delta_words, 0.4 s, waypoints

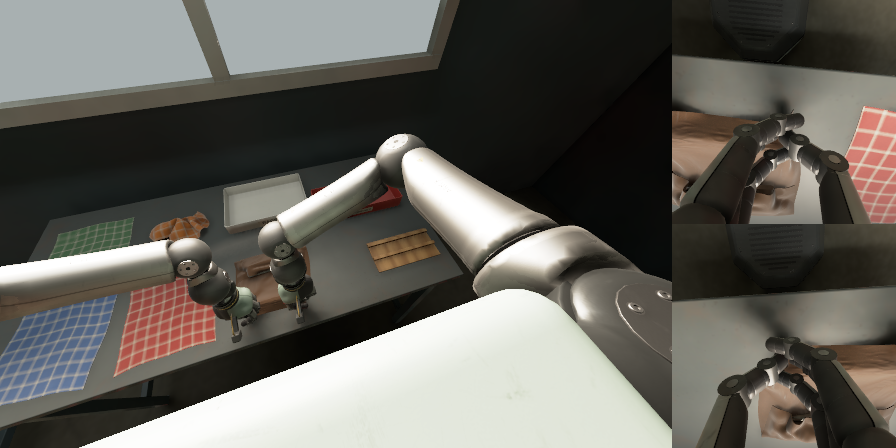R -105 684 213, -1 100 0, -95 -1 -31, 0, tips 0 -5 143, 23 -10 140, 0 12 148, -23 -6 144. L -258 683 170, 0 100 1, -95 1 -31, 0, tips 0 3 143, 23 12 140, 0 -12 149, -23 5 143. Base. Head -18 54. Camera 1543, 0 81 59, 100 0 0

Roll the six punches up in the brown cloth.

R left 8 up 40 away 29 tipnear 1 tipright 1 open 1t500521486i500500500m500479491r500492496 L left 9 up 41 away 28 tipnear 1 open 1t500479486i500501499m500522491r500506497 B500500500
